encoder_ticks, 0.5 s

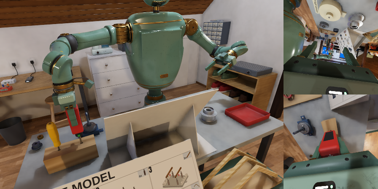R joints 89 73 -91 73 -120 100 -122, 460 -562 187, 1 0 -100, 100 1 1, 42. L joints 4 52 1 120 138 -94 -34, 346 215 213, 1 -87 -49, 100 1 0, 85. Torso joints 380. Base. Camera 1035 -496 516, -85 31 -43, 38 92 -6
3065,2877,1015,2874,678,3184,664,42,2091,2640,2054,3410,3614,981,1656,85,380,0,0,2048

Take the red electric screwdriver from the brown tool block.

3203,2882,1012,2900,586,3375,590,32,2090,2640,2055,3410,3614,980,1655,85,381,0,0,2048
